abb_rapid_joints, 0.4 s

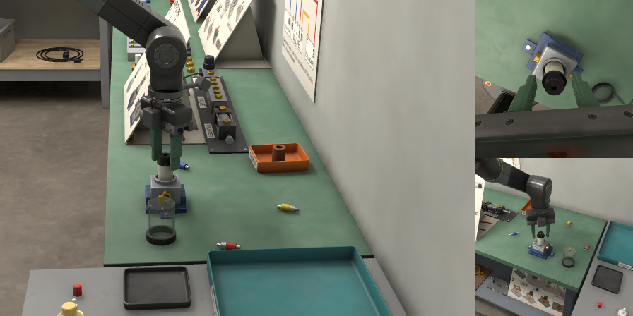R joints 5 36 90 0 54 143, 529 -105 100, 0 0 -100, 53 -85 0, 49. Torso joints 466. Base. Camera 395 -1542 752, 17 90 -41, 98 -17 4
MoveAbsJ [4.8,35.8,89.7,-0.1,54.4,143.4], vmax, fine, tool0;
g_MoveTo 48.8;
Set_torso [465.8];
Set_base [0.0,0.0,0.0];

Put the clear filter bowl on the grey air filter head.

MoveAbsJ [4.9,35.6,89.5,0.0,54.9,142.5], vmax, fine, tool0;
g_MoveTo 70.2;
